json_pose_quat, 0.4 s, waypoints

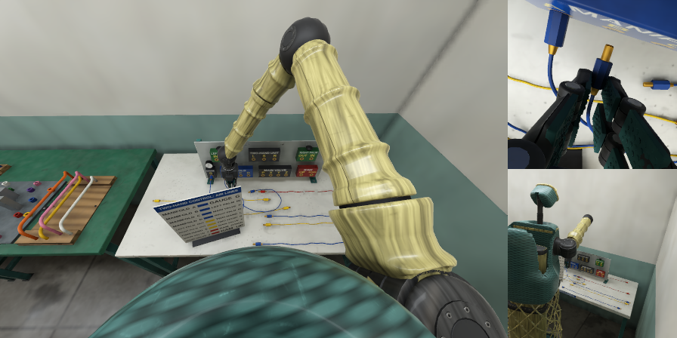R 694 -64 113, 4 -1 -100, -27 -96 0, 14. Base. Head -16 49. Camera 126 -24 873, 63 -18 -75, -28 -96 0
{"arm": {"position": [0.694, -0.064, 0.113], "rotation": [0.003, 0.990, -0.138, 0.023], "gripper": 0.014}, "base": [0.000, 0.000, 0.000], "head": [-0.283, 0.853]}

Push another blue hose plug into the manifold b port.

{"arm": {"position": [0.710, -0.067, 0.114], "rotation": [0.003, 0.990, -0.138, 0.025], "gripper": 0.000}}
